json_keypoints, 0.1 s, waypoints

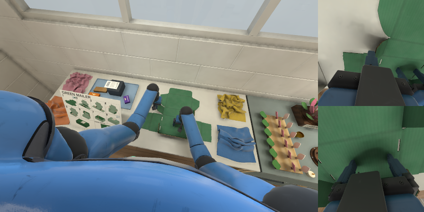R 466 -65 15, 0 0 -100, 4 -100 0, 94. L 557 149 61, 1 -8 -100, 3 -100 8, 0. Base. Head 13 60. Camera 90 16 906, 49 12 -86, 23 -97 0
{"right": {"points": [465.8, -65.5, 134.8, 463.7, -8.5, 14.8, 468.7, -122.4, 14.8]}, "left": {"points": [555.9, 158.4, 180.3, 556.9, 139.0, 61.4, 556.3, 159.0, 59.8]}, "base": [0.0, 0.0, 0.000], "head": [0.235, 1.045]}

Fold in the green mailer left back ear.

{"right": {"points": [465.8, -66.3, 123.7, 463.1, -8.8, 3.9, 469.2, -122.6, 3.4]}, "left": {"points": [557.9, 157.4, 176.6, 558.6, 137.4, 57.8, 558.1, 157.3, 56.2]}, "base": [0.0, 0.2, 0.001], "head": [0.232, 1.045]}
